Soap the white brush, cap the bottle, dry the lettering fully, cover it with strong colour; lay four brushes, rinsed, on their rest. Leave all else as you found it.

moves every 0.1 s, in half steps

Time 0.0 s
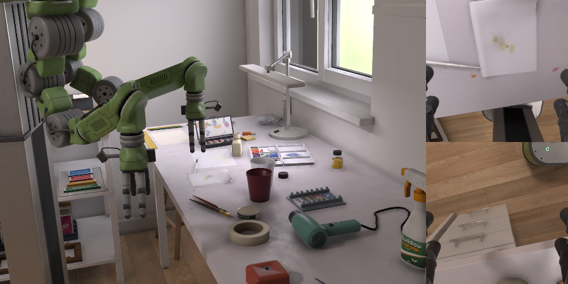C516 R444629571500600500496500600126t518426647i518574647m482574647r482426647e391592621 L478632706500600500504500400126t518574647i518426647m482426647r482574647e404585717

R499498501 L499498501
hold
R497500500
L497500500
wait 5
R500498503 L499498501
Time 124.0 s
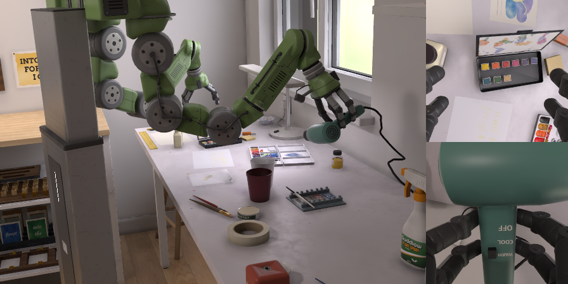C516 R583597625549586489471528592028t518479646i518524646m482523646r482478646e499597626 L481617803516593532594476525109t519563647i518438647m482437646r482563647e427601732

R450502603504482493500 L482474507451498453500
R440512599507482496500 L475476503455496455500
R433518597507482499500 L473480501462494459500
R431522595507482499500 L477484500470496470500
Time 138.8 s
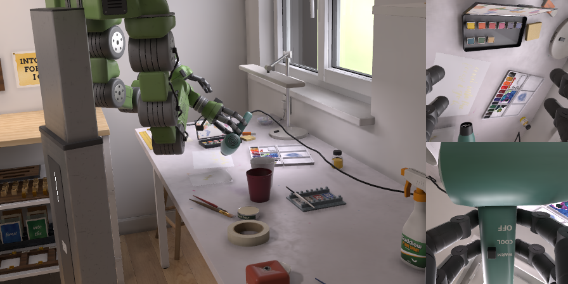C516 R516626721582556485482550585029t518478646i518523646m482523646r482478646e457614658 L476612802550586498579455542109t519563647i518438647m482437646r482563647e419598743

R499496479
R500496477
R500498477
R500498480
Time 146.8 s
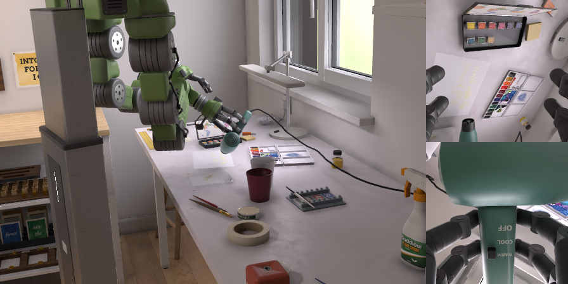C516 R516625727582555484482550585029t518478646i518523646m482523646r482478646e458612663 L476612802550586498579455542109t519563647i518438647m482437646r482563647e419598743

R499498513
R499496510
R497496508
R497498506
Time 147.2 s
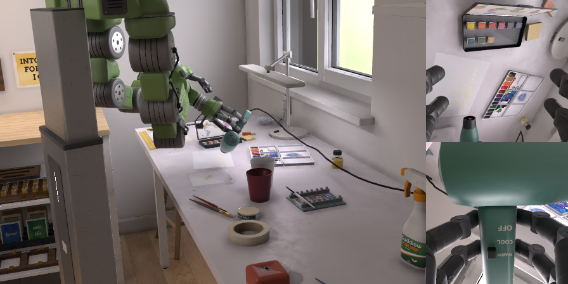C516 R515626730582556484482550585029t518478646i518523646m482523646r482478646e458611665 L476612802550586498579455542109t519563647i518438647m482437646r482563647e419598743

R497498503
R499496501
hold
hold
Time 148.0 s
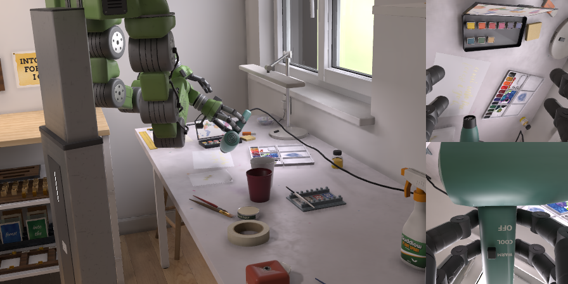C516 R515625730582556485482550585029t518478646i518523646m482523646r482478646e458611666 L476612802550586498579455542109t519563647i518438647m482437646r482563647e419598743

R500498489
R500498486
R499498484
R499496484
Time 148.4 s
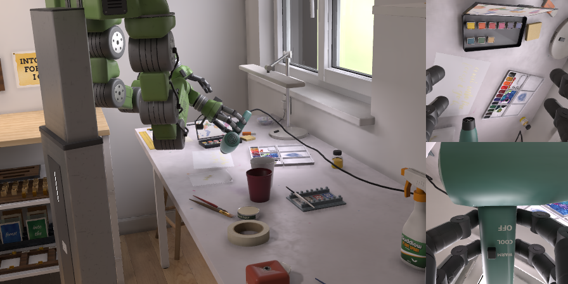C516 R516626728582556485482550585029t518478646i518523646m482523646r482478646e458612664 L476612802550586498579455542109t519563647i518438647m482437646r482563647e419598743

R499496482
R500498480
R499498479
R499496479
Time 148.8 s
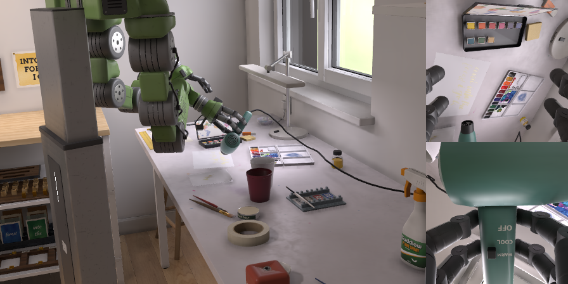C516 R516625724582556485482550585029t518478646i518523646m482523646r482478646e457613660 L476612802550586498579455542109t519563647i518438647m482437646r482563647e419598743

R500498477
R500496477
R500498477
R500498477
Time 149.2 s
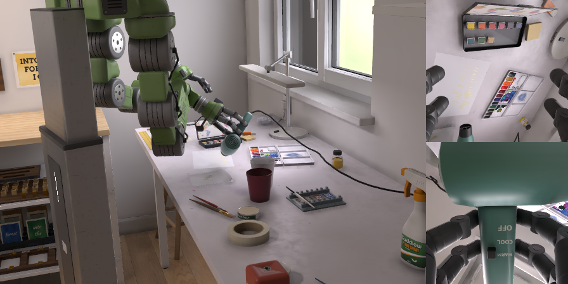C516 R516625719582556485482550585029t518478646i518523646m482523646r482478646e457615656 L476612802550586498579455542109t519563647i518438647m482437646r482563647e419598743

R500498477
R500496480
R499498482
R499496484
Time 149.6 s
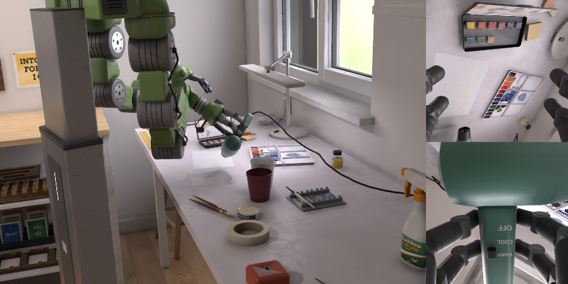C516 R516625715582556485482550585029t518478646i518523646m482523646r482478646e457616653 L476612802550586498579455542109t519563647i518438647m482437646r482563647e419598743

R499498484
R499498487
R499498490
R500498492
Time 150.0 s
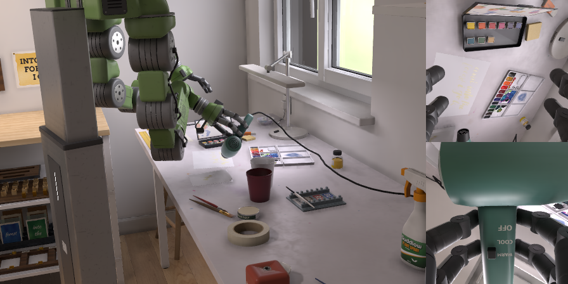C516 R516625713582556485482550585029t518478646i518523646m482523646r482478646e457617651 L476612802550586498579455542109t519563647i518438647m482437646r482563647e419598743

hold
hold
R497496500t500531485i501453470m501453469r501545471
R497496503
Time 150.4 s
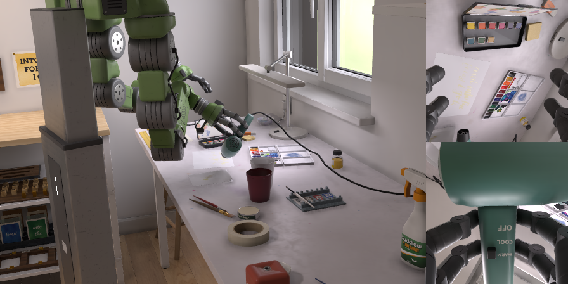C516 R516625713582556485482550585029t518478646i518523646m482523646r482478646e457617651 L476612802550586498579455542109t519563647i518438647m482437646r482563647e419598743

R497498506
R499498507
R499498510
R497496511
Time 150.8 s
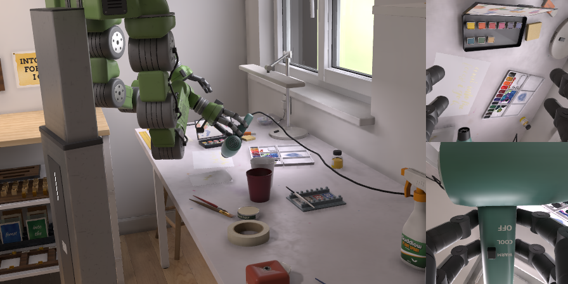C516 R516626716582556485482550585029t518478646i518523646m482523646r482478646e457616653 L476612802550586498579455542109t519563647i518438647m482437646r482563647e419598743

R497496514
R499498516
R497498517
R497496517
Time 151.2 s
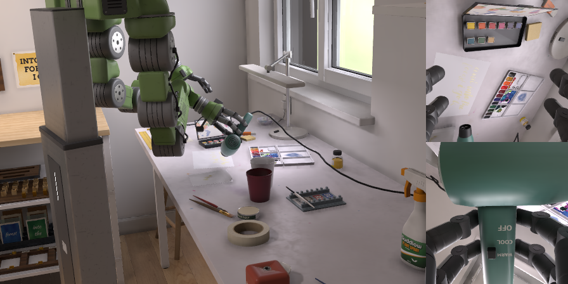C516 R516626720582556484482550585029t518478646i518523646m482523646r482478646e457615656 L476612802550586498579455542109t519563647i518438647m482437646r482563647e419598743

R497496517
R497496517
R497496517
R499496518
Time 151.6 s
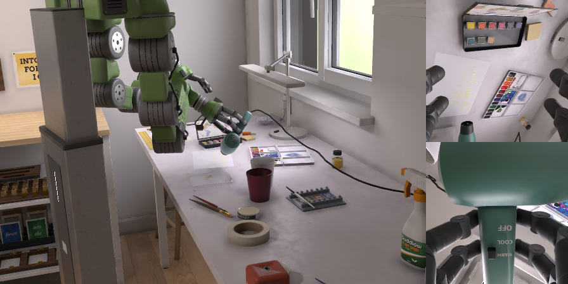C516 R516625724582555484482550584029t518478646i518523646m482523646r482478646e457614660 L476612802550586498579455542109t519563647i518438647m482437646r482563647e419598743

R497498517
R499498516i501453470m501453469r501545471
R497498514i501453470m501453469r501545471
R497496511i501453470m501453469r501545471
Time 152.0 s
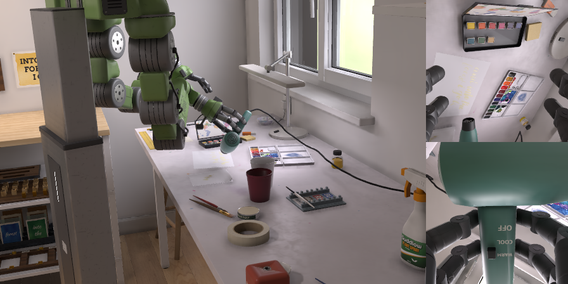C516 R516626728582555484482550584029t518478646i518523646m482523646r482478646e458612663 L476612802550586498579455542109t519563647i518438647m482437646r482563647e419598743

R497496511i501453470m501453469r501545471
R497496508i501453470m501453469r501545471
R497498506i501453470m501453469r501545471
R500498503i501453470m501453469r501545471
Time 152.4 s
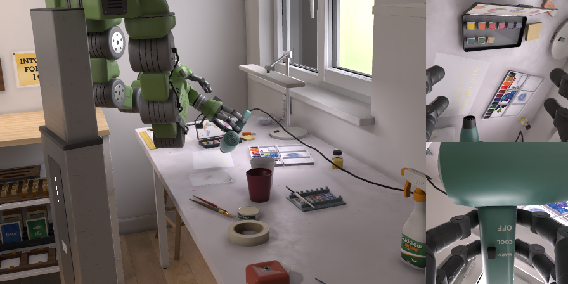C516 R515626730582556484482550585029t518478646i518523646m482523646r482478646e458611665 L476612802550586498579455542109t519563647i518438647m482437646r482563647e419598743

R499496501i501453470m501453469r501545471
R499496499i501453470m501453469r501545471
Ri501453470m501453469r501545471
Ri501453470m501453469r501545471
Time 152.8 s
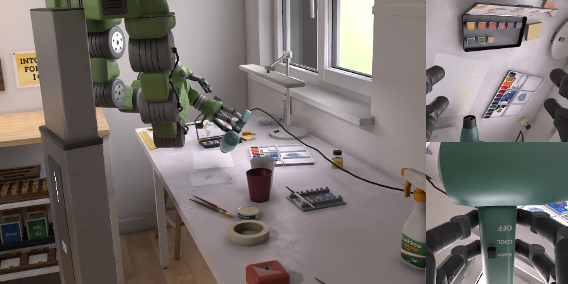C516 R516625730582556485482550585029t518478646i518523646m482523646r482478646e458611666 L476612802550586498579455542109t519563647i518438647m482437646r482563647e419598743

Ri501453470m501453469r501545471
Ri501453470m501453469r501545471
Ri501453470m501453469r501545471
R499498496i501453470m501453469r501545471
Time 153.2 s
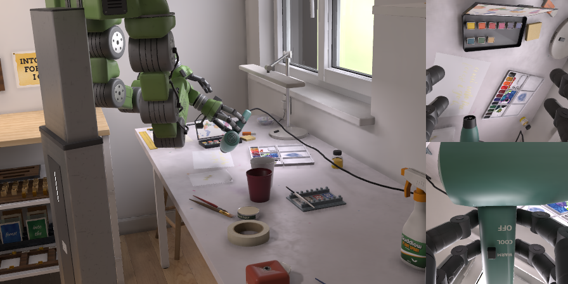C516 R516625730582556485482550585029t518478646i518523646m482523646r482478646e458611666 L476612802550586498579455542109t519563647i518438647m482437646r482563647e419598743

R499498493i501453470m501453469r501545471
R499496490i501453470m501453469r501545471
R499496487i501453470m501453469r501545471
R499498484i501453470m501453469r501545471
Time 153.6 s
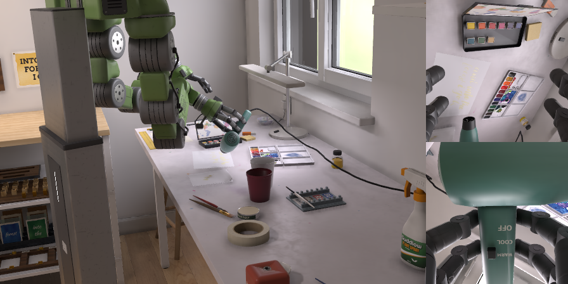C516 R516625729582556485482550585029t518478646i518523646m482523646r482478646e458612664 L476612802550586498579455542109t519563647i518438647m482437646r482563647e419598743

R500498483i501453470m501453469r501545471
R499496482i501453470m501453469r501545471
R500496480i501453470m501453469r501545471
R499498479i501453470m501453469r501545471
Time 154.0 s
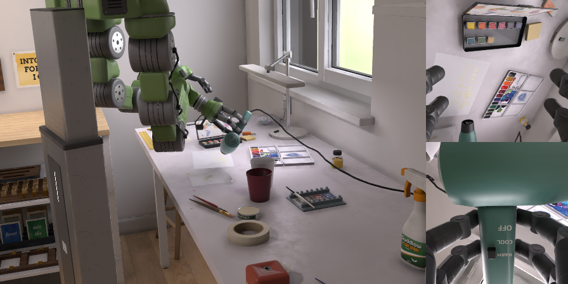C516 R516625725582556485482550585029t518478646i518523646m482523646r482478646e457613661 L476612802550586498579455542109t519563647i518438647m482437646r482563647e419598743

R500498477i501453470m501453469r501545471
R500498477i501453470m501453469r501545471
R500496477i501453470m501453469r501545471
R500498477i501453470m501453469r501545471
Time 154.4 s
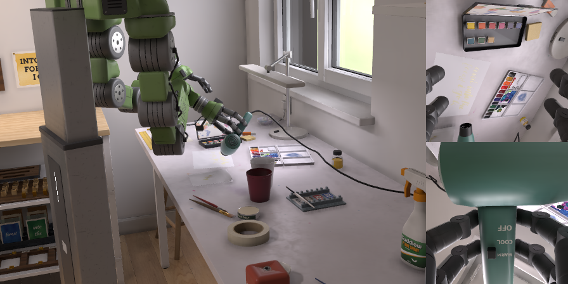C516 R516625720582556485482550585029t518478646i518523646m482523646r482478646e457615657 L476612802550586498579455542109t519563647i518438647m482437646r482563647e419598743

R500498477i501453470m501453469r501545471
R499498479i501453470m501453469r501545471
R500496480i501453470m501453469r501545471
R499496482i501453470m501453469r501545471
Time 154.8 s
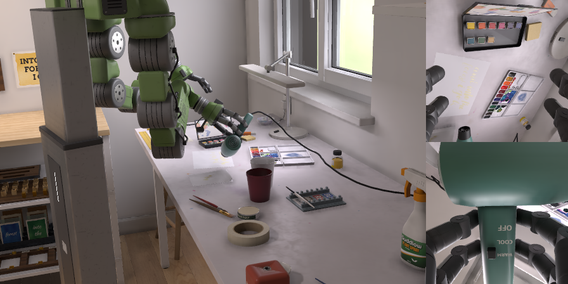C516 R516625716582556485482550585029t518478646i518523646m482523646r482478646e457616654 L476612802550586498579455542109t519563647i518438647m482437646r482563647e419598743

R499496484i501453470m501453469r501545471
R499498484i501453470m501453469r501545471
R500498486i501453470m501453469r501545471
R499498490i501453470m501453469r501545471
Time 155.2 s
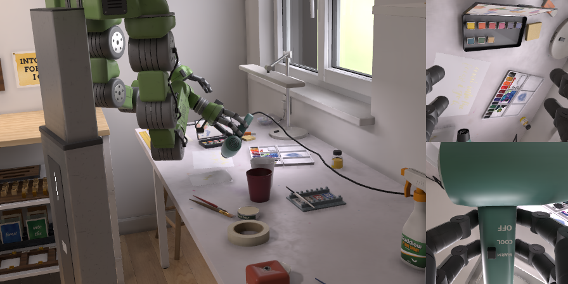C516 R516625714582556485482550585029t518478646i518523646m482523646r482478646e457617651 L476612802550586498579455542109t519563647i518438647m482437646r482563647e419598743

R499498493i501453470m501453469r501545471
Ri501453470m501453469r501545471
Ri501453470m501453469r501545471
R499498499i501453470m501453469r501545471
